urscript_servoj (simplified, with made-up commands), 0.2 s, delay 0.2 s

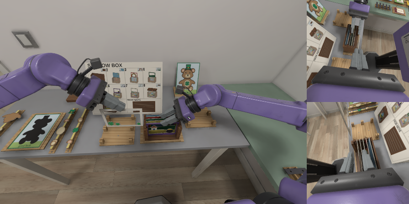R joints 127 70 55 126 123 50 -62, 422 -103 152, 8 77 -63, 99 -11 0, 28. L joints 120 56 81 113 121 75 -65, 420 59 262, -8 -71 -70, -99 11 0, 1. Torso joints 693. Base. Camera 130 -12 561, 70 -11 -71, -15 -99 0
right: servoj([2.2124, 1.2161, 0.9665, 2.2073, 2.1446, 0.8782, -1.0900])
right: rq_move(178)
left: servoj([2.0910, 0.9722, 1.4203, 1.9660, 2.1116, 1.3008, -1.1315])
left: rq_move(253)
set_torso([0.693])
set_base([0.000, 0.000, 0.0000])

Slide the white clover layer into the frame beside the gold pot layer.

right: servoj([2.3278, 1.5151, 0.9546, 2.1629, 2.0179, 1.2853, -1.3253])
left: servoj([2.0893, 0.6193, 1.4428, 1.8627, 2.1035, 1.1099, -0.8655])
left: rq_move(255)
set_base([0.000, 0.000, 0.0003])
